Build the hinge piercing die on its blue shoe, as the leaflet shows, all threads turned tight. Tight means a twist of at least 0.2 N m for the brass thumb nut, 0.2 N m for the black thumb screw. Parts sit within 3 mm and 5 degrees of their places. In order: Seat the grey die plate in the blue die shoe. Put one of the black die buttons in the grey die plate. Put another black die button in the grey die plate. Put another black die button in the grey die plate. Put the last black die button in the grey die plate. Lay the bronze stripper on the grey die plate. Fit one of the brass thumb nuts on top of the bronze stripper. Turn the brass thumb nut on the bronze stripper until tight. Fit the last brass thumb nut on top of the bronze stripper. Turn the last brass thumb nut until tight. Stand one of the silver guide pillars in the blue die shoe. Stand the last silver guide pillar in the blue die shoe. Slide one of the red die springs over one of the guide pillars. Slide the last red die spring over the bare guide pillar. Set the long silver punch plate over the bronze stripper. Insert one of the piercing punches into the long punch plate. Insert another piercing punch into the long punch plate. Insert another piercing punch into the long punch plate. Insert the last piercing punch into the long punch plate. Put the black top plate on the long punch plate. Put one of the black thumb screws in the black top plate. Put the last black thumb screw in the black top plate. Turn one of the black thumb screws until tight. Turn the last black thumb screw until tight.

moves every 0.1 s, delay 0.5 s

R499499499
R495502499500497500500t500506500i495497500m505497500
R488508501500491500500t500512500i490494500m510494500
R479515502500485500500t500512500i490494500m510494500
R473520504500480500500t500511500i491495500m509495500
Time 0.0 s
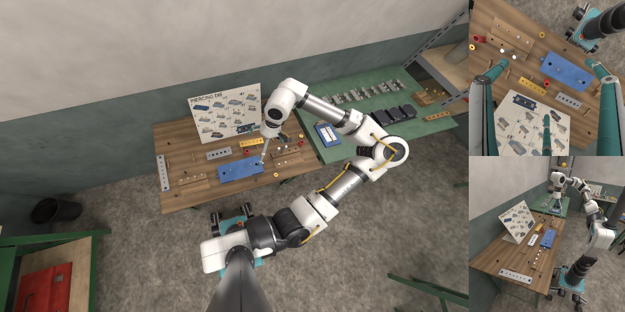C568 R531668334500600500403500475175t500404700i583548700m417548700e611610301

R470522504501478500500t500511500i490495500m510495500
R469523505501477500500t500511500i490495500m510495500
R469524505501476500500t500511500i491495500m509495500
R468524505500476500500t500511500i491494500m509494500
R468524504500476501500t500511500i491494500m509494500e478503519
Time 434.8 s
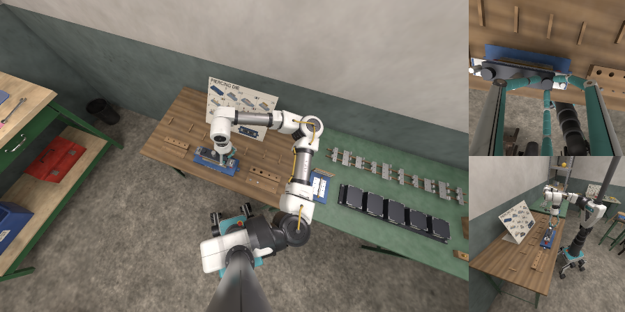C568 R482699332500600500585500448031t500478699i519511700m481511699e570636336

R499499498500434501500e503505500
R499499499500433501500
R499499499500433500500
R500499499501433500500
R500499498500434500500
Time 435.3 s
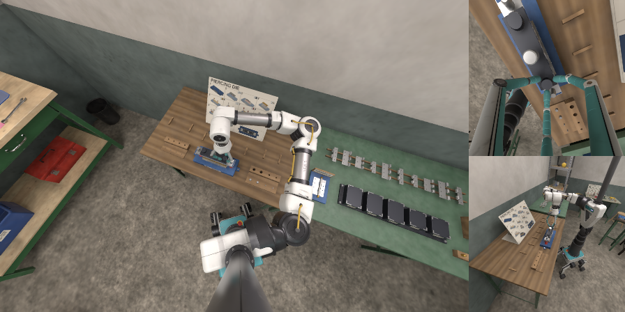C568 R482700332500600500592500540031t500478699i519511700m481511699e569640337

R500498498500434500500
R499499499500434500500e501504500
R499499499500434500500
R499499499500433500500
R499499499500433500500
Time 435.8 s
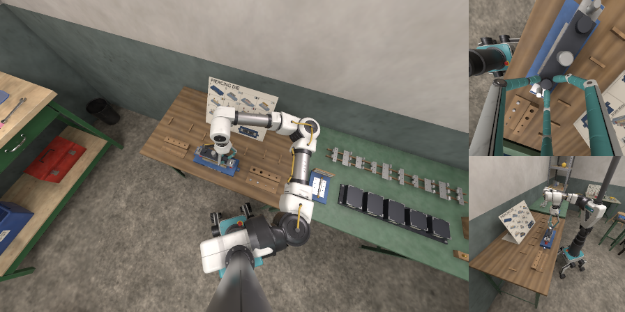C568 R482699331500600500510500600031t500478699i519511700m481511699e569641337

R499499499500445500500
R499499499500466500500
hold
hold
Rt500505500i495497500m504498500
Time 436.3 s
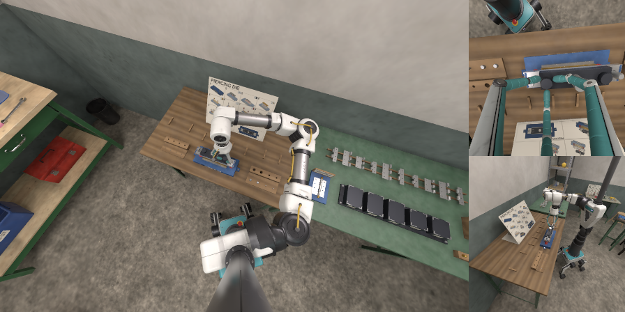C568 R482699331500600500424500565031t500478699i519511700m481511699e569643337

hold
Rt500505500i495497500m504498500
Rt500499500i500499499m504498500
Rt500502500i497498499m501499500
Rt500507498i491494497m507496498
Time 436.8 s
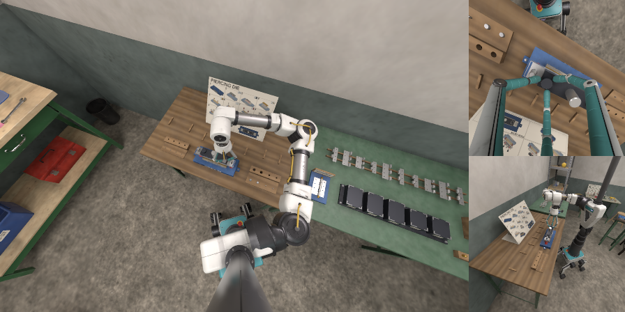C568 R482699331500600499408500540031t500478699i519511700m481511699e569644337

Rt500512496i485491495m511493495
Rt500510497i487493496m510494496
R499499499500511500500
R499499498500532500500
R499499498501551500500e504496499
R499499498501562500500
R499499499500565500500
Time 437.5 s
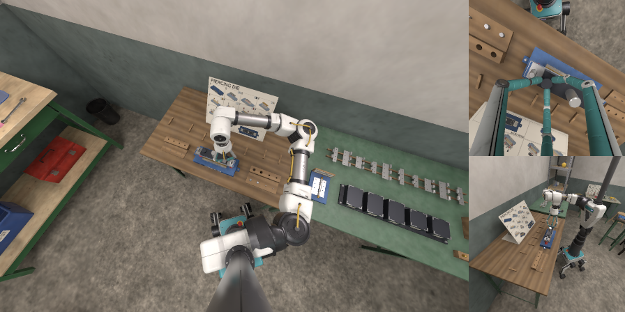C568 R482699331500600499408500540022t500482699i515509700m486509699e569644337

R499499499500567500500i489492496
R499499499500567500500e503493498
R499499499500567500500
R499499499500567500500
R499499499500567500500t500510497m511493496
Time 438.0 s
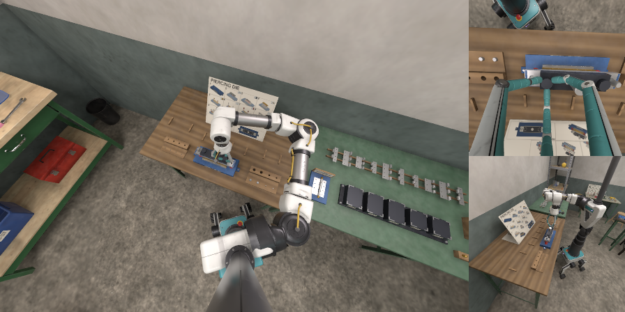C568 R482699331500600500460500592022t500482699i514509700m485509699e569643337

R499499499500567500500t500511496i487491495m513492495
R498499499500567500500t500510497i489492496m511493496
R498499499500567500500t500511497i487491495m513493495e503495499
R499499499500567500500t500512496i485490494m515491494
R499499499500567500500i485489494
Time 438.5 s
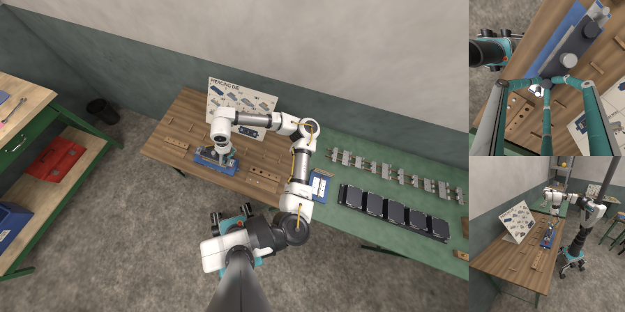C568 R482700332500600500544500590022t500482699i515509700m485509699e569641337

R499499499500567500500
R499499499500567500500e503493498
R499499499500567500500
R499498499500567500500
R499499499500567500500
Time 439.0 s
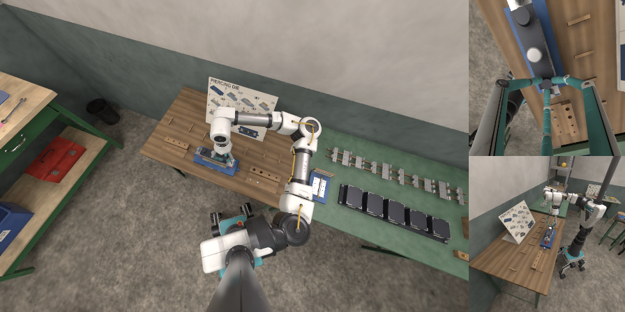C568 R482699331500600500599500514022t500483699i515509700m485509699e570638336

R499499500500567500500
R499499499500567500500e502493498
R499499499500567500500
R499499499500568500500
R499498500500555500500t500506498i492495497m508495497
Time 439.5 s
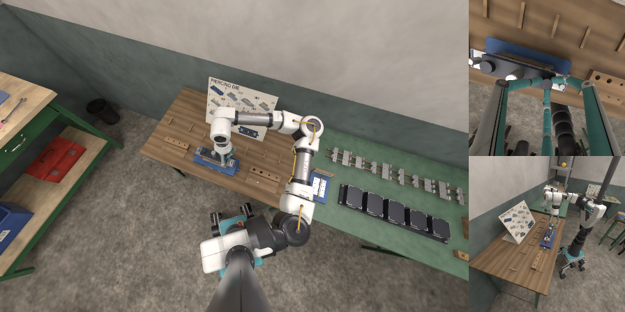C568 R482699331500600500561500421022t500483699i515509700m486509699e570636336

Rt500501500i499500500m499500500
R499499499500512500500t500499500i500501500m499500500
Rt500498500i501500500m498500500
Rt500498500i501500500m498500500
Rt500498500i501501500m498501500
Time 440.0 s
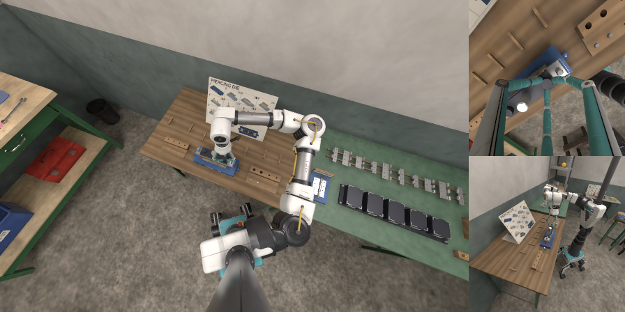C568 R482699331500600500475500403022t500483699i516510700m486510699e570633335

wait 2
R500499499500479500500i501500499m499500500
R500499499500457500500t500499500m499500500e501504500
R500499499500440500500m499500500
R499498499500435500500m499500500
R499498499500434500500
